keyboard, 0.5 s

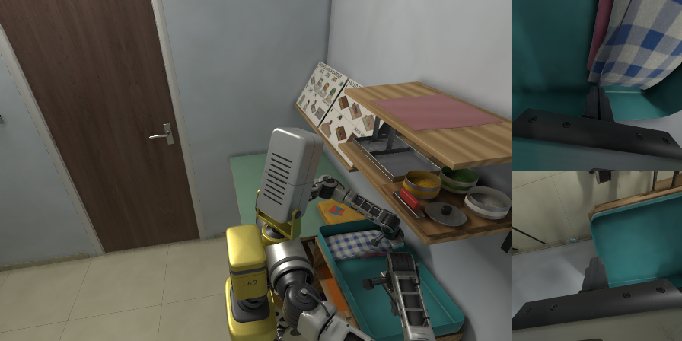R 386 857 533, 13 99 -2, -17 4 98, 0. L 567 1009 933, 35 90 26, -15 -22 96, 2. Base. Camera 1826, -3 53 85, 100 5 0

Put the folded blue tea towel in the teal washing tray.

L> a2 r10 s4 i17 e1
